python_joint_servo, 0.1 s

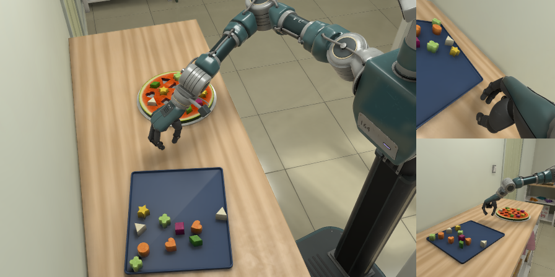R joints 52 84 -68 108 59 -45 38, 505 -378 79, 0 1 -100, 100 -3 0, 26, tips 15 26 124, 24 68 125, 6 67 125, -10 40 66, -22 39 59. Torso joints 742. Base. Camera 803 465 1067, -31 -60 -74, -89 46 0
arm.servo_j([0.914, 1.459, -1.189, 1.892, 1.025, -0.780, 0.671])
arm.gripper.move(0.026)
arm.move_thumb(0.015, 0.026, 0.124)
arm.move_index(0.024, 0.068, 0.125)
arm.move_middle(0.006, 0.067, 0.125)
arm.move_ring(-0.010, 0.040, 0.066)
arm.move_little(-0.022, 0.039, 0.059)
torso.move(0.742)
base.move(0.000, 0.000, 0.000)

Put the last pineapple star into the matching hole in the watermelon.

arm.servo_j([1.009, 1.320, -1.238, 1.841, 0.981, -0.854, 0.690])
arm.move_ring(-0.010, 0.040, 0.065)
arm.move_little(-0.021, 0.039, 0.059)
